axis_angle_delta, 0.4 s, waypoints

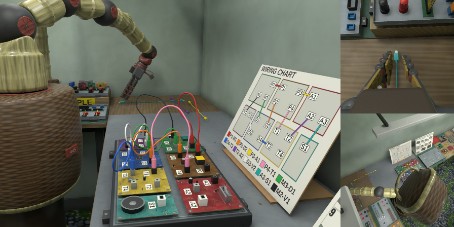R 54 740 847, -46 -21 -86, -42 91 0, 25. Base. Camera 711 -701 1160, -25 93 -26, 96 26 1

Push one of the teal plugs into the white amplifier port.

position: -0.1 -0.5 -0.8; rotation: 0.14 -0.99 0.01 0.8
base: 0.0 0.0 0.0
